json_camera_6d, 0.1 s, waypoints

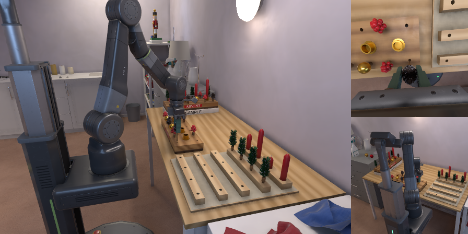R 9 58 1079, 1 94 35, 23 33 -91, 32. Base. Camera 550, -1 -94 -35
{"arm": {"position": [0.009, 0.058, 1.079], "rotation": [0.974, -0.090, 0.209, 0.227, 0.335, -0.914], "gripper": 0.032}, "base": [0.000, 0.000, 0.000]}

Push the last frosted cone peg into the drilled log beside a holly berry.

{"arm": {"position": [0.008, 0.061, 1.079], "rotation": [0.975, -0.089, 0.205, 0.222, 0.333, -0.916], "gripper": 0.030}, "base": [0.000, 0.000, 0.000]}
